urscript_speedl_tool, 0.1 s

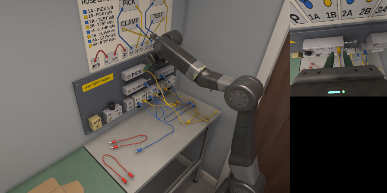R 19 462 935, -43 79 43, 71 0 71, 28. Base. Camera 804, 0 57 82, 100 0 0

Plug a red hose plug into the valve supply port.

speedl(in_tool([-0.072, -0.108, -0.052, 0.18, 0.01, -0.16]), a=5)
rq_move(189)
set_base([0.000, 0.000, 0.00])
